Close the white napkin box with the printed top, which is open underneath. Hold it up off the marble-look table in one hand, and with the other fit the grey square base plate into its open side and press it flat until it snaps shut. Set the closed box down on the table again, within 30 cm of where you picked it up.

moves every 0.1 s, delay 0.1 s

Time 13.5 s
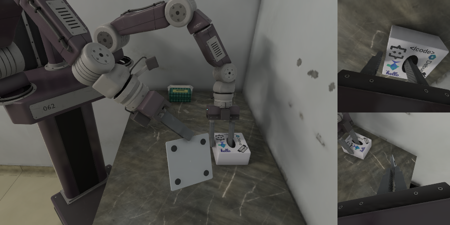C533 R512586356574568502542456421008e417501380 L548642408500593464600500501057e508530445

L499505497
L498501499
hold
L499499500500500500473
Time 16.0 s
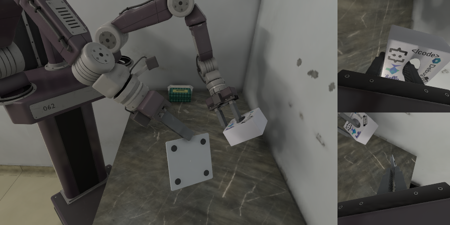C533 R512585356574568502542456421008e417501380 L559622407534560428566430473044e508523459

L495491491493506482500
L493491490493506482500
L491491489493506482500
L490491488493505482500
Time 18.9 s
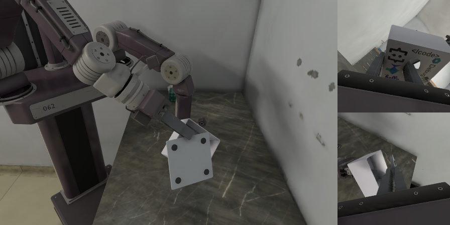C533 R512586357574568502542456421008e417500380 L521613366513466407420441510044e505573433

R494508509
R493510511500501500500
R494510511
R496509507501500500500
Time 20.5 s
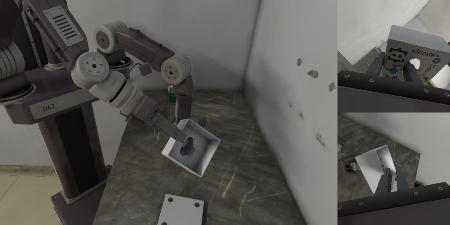C533 R507590361574567502541457420014e415499381 L521613366513466407420441510044e505573433

R512499493503494504500
R518508494504492507500
R520514497504490509492 L499499500
R520517499504489510500
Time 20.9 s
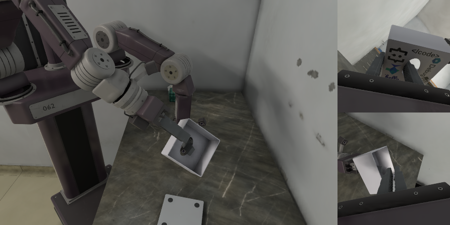C533 R511590359570571510550462422008e419503378 L521613366514467407420441510044e505573433

R519518501505489509500
R517520503504492507500
R515519504502495504500
R509511504501497502500
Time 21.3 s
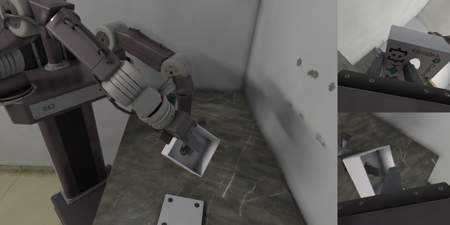C533 R520599359557579524565475428000e430519372 L521613366514467407420440510044e505572433

hold
hold
hold
hold
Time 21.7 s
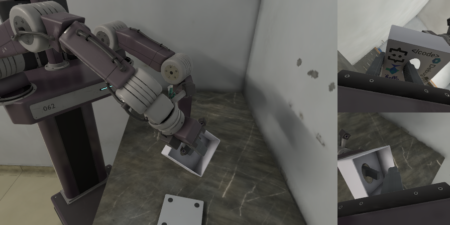C533 R522602360554580526568477430000e433524371 L521613366514466407420441510044e505572433

R488490491500503501510
R476483482501507502512
R469487479501512504500
R468498480502515505510
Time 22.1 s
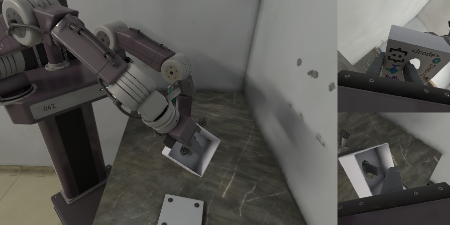C533 R518598356554580524565478427010e429520370 L521613366513466407420441510044e505573433

R469504481503517506500
R471505482503517506506
R472504484502517507500
R473504485502517507506
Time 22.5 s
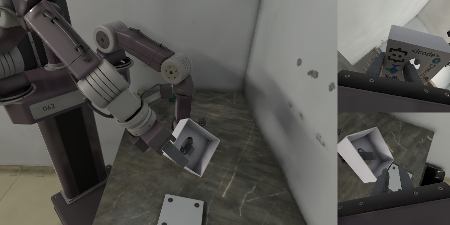C533 R506599348553584515547486413026e423512370 L521613366514466407420441510044e505573433

R474504486503518506500
R475503486503518506506
R476503487503517506500
R477504489503517507505
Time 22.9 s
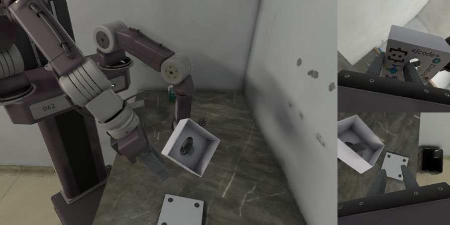C533 R494601341547588504521494402038e418506370 L521613366513466407420441510044e505573433

R478503489502517507500
R478503489502517506505
R478503490503517506500
R480502491503516506500
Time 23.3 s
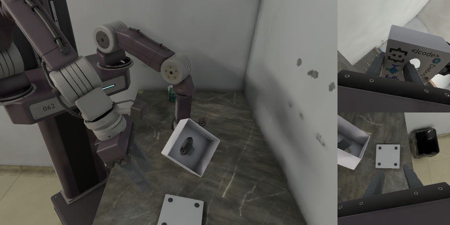C533 R486603337540592498500498400048e416505371 L521613366514466407420441510044e505573433

R487501495502510504500
R495501498500504502500
R499500500
hold
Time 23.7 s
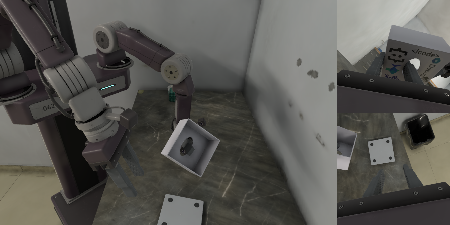C533 R481603334534594495484500401048e416504371 L521613366514466407420441510044e505573433

hold
hold
R514514507500495498500 L501499506500500499500
R529529513501489497500 L503499512501499498500
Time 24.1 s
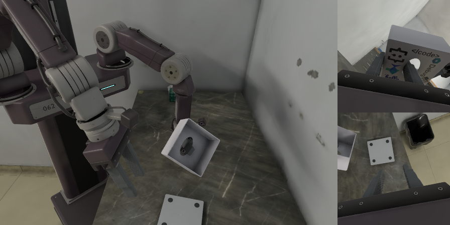C533 R483605335535594495487500401048e417506370 L521613367513466407420441510044e506573434

R535537515501487497500 L505500514501499497500
R534538515500488497500 L505499513501500497500
R532539513499489498500 L504499514500500497500
R529538511499489498500 L503498513500500498500
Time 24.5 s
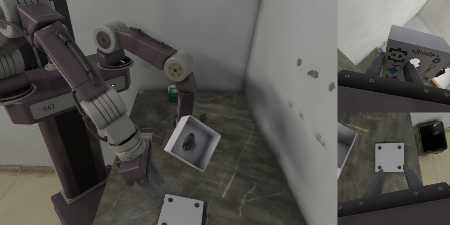C533 R496620340537593502502501400048e426517368 L523613372513468406418444508044e508572438

R523534508499491499500 L501498508500500499500
R517527505499493500500
R509515503 L498499500
R503504501500499499500 L498499500
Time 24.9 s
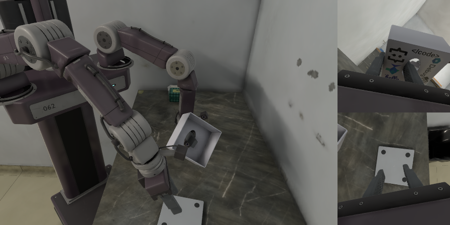C533 R505633343536593505514500401048e434533367 L524613375513467406417445508044e509572441

hold
R498499500
hold
hold
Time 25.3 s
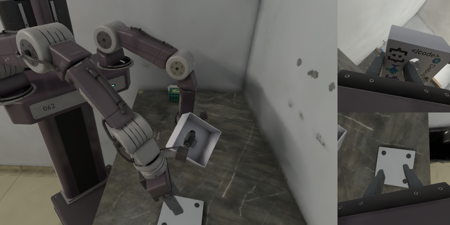C533 R505634344537593505515500401048e435534367 L524613375513467406417445508044e509572441

R505514501
R510528502
R510531503
R508524502
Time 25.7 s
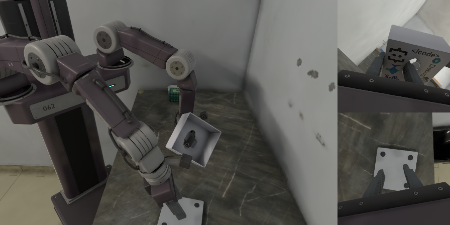C533 R508641344536593506515500401048e436541367 L524613375513467406417445508044e509572441

R506517501
R504511501
R501505501
hold
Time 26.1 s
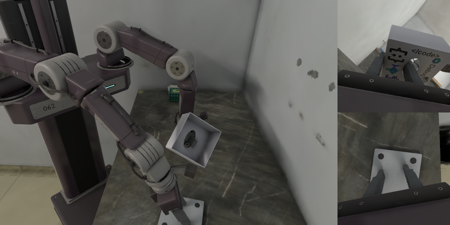C533 R511648344537593505514500401048e438551367 L524613375513467406417445508044e509572441

hold
R495502501
R479502501
R459502500
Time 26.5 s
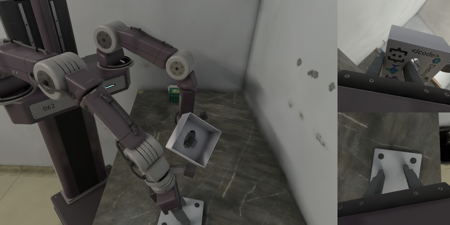C533 R510648345537593505514500401048e438551367 L524613375513467406417445508044e509572441

R448502501
R446502502501501501500
R446502502
R446502504500501501500
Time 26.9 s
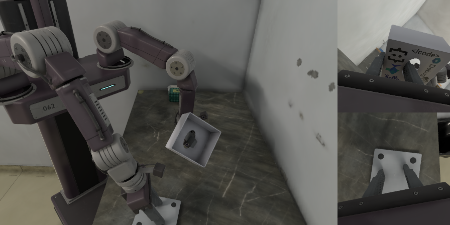C533 R488648345538592505513500401048e431533363 L524613375513467406417445508044e509572441

R446502506500501501500
R446502507501501501500
R449502509501501501500
R453502510500501501500
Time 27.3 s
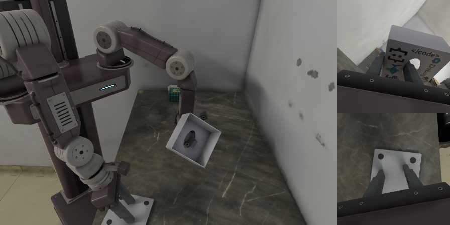C533 R470648346538592504512500401048e426527360 L524613375513467406417445508044e509572441

R461503511500501502500
R470503510
R482502507
hold
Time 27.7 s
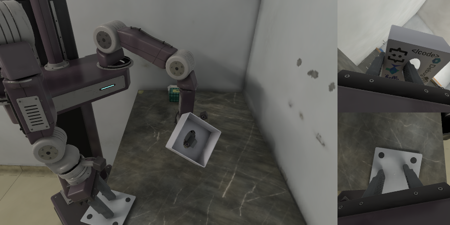C533 R456648350538593504510500401048e420522357 L524613375513467406417445508044e509572441

hold
hold
R494486498498498499500
R489470494495495497497
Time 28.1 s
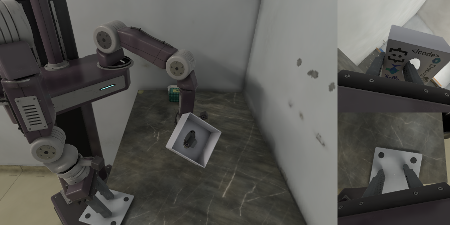C533 R455646349538593503511499401048e419520357 L524613375513467406417445508044e509572441

R485469489492491494500
R483478488489489492500
R484486489488489490500
R485490491487490490500
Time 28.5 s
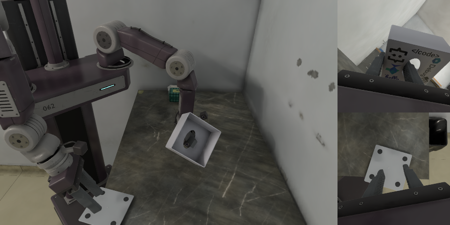C533 R450636345546589497523485404048e412513356 L524613375513467406417445508044e509572441

R486493493487491490500
R487495495486491489500
R489498498485492489497
R490500499485493489496
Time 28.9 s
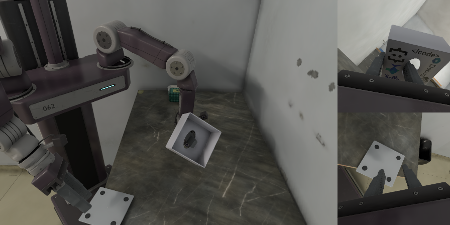C533 R444634342562578486531460414042e404518348 L524613375513467406417445508044e509572441

R491501501485493490500
R491503502485493490500
R492504503485494489500
R493505505485494489500
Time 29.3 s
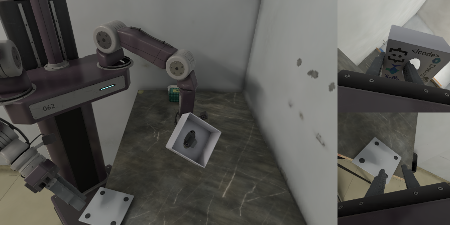C533 R441635343572566478532441426041e399528340 L524613375513467406417445508044e509572441

R493506506485494489497
R493507507484495489500
R494508507484495490500
R494509508484495490500
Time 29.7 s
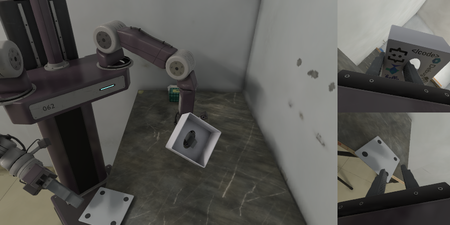C533 R438638345583548472526421444038e387549332 L524613375513467406417445508044e509572441

R494510509484495490500
R494510509485496491500
R496506506491497494500
R499502503497499498500
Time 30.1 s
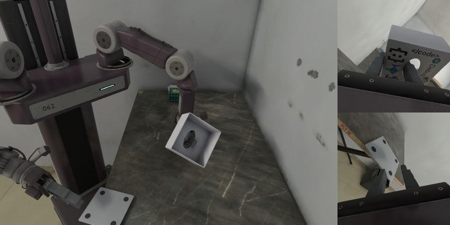C533 R435642348591528469517408465038e371572333 L523613375513467406417445508044e509572441

hold
R500499501
hold
R498502503497499498497
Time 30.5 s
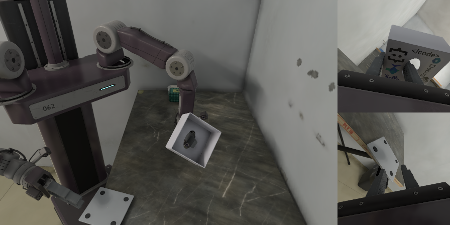C533 R436642349591528469517408465038e372572333 L524613375513467406417445508044e509572441

R497507507490497494497
R496511510486496492500
R495513512484496492500
R496513512484497492500
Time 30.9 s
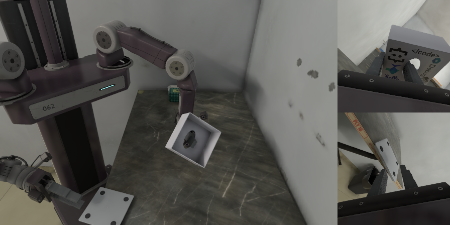C533 R435646351594516469510402480035e366581336 L523613375513467406417445508044e509572441

R499512511485497492500
R506509507489497494495
R516505500
R521501496499500500496
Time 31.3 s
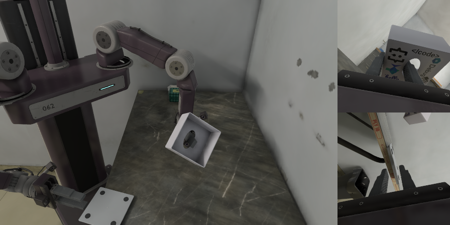C533 R436650355596500472500400499030e363594344 L523613375513467406417445508044e509572441

R519500495
R511499497
R504499499
hold
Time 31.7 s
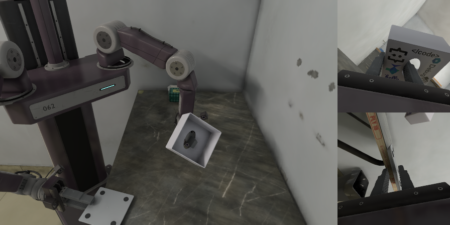C533 R443650353596500472500400499026e378594343 L524613375513467406417445508044e509572441

hold
R499499500500500500474
hold
hold
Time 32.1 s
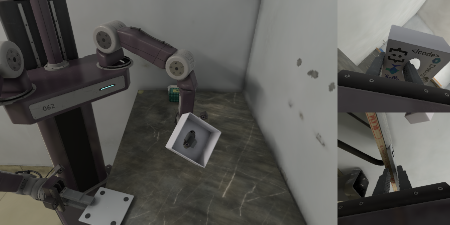C533 R443650353596500471500400499009e379594343 L524613375513467406417445508044e509572441

hold
hold
hold
R503482498502500502500
R508464494505500503500
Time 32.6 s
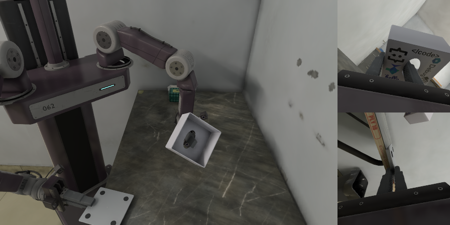C533 R443650353596500471499400500008e379594343 L524613375513467406417445508044e509572441

R517458489509500504500
R524462484512500505500
R528464484514500506500
R529464485515500506500
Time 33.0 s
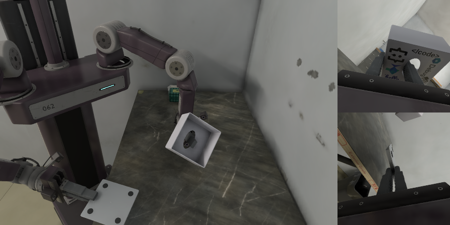C533 R451634347595513472509402484008e397567335 L524613375513467406417445508044e509572441

R530465487515501506500
R530466489515501507500
R531466492515500507500
R532466494516500507500
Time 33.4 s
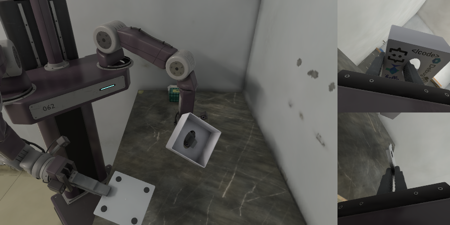C533 R464620342593529477519409463008e411536343 L524613375513467406417445508044e509572441

R533466497515501508500
R534467501515501508500
R536468506515501507500
R537469509515501507500
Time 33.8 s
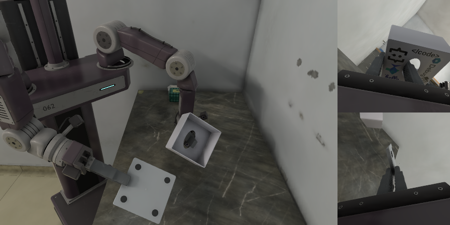C533 R479606341588544484528423443008e413511360 L524613375513467406417445508044e509572441

R537471514514500508500
R537474519514500508500
R536477525513501507500
R535480528511501506500
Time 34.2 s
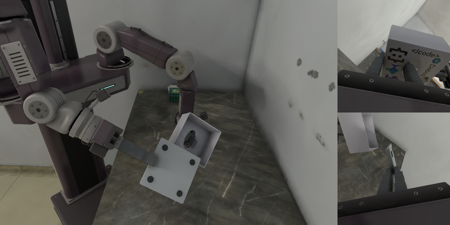C533 R493596347583555493535438430008e413502371 L524613375513467406417445508044e509572441

R534484531510501505500
R531487532509501505500
R524490528507501504500
R517492522505501502500
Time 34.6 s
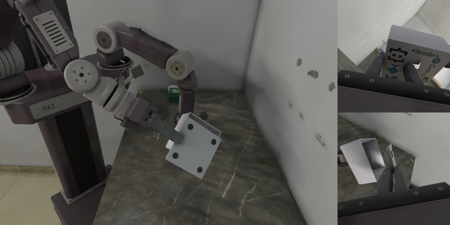C533 R509589361577564501540453421008e417500382 L524613375513467406417445508044e509572441

R509495512
hold
hold
hold
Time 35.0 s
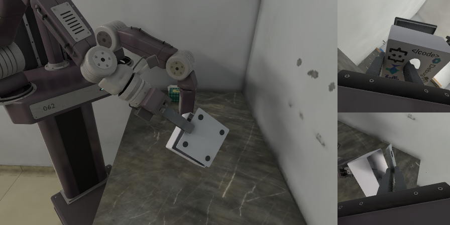C533 R513587365576564502540456419008e418500383 L524613375513467406417445508044e509572441

hold
R497503506
R495507510
R494508512
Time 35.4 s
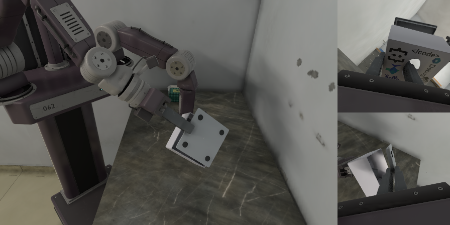C533 R513588367576564502540456419008e418500384 L524613375513467406417445508044e509572441

R495508511
R497508506
R498508501
R499506498
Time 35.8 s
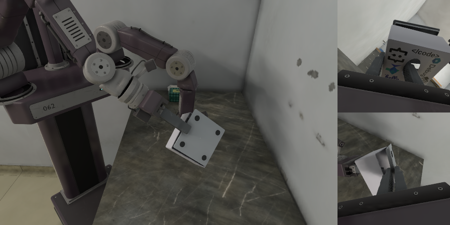C533 R512592370577564502539456419008e419501385 L524613375513467406417445508044e509572441

R500504497500500500510
R500501498500500500506
hold
R499500500500500500500
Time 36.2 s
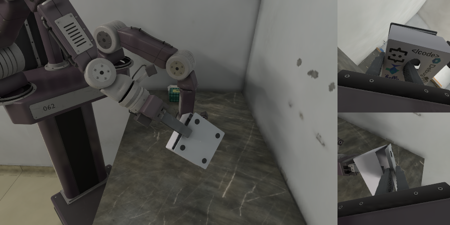C533 R512594369576564503540456419014e421502384 L524613375513467406417445508044e509572441

R498499500
R494495500
R489491500
R487490500
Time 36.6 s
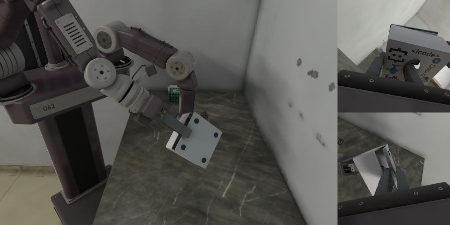C533 R511593369576565503540456419014e419500384 L524613375513467406417445508044e509572441

R489490499500499500495
R500494496501497502500
R511499493503494504500
R519508494504491506500
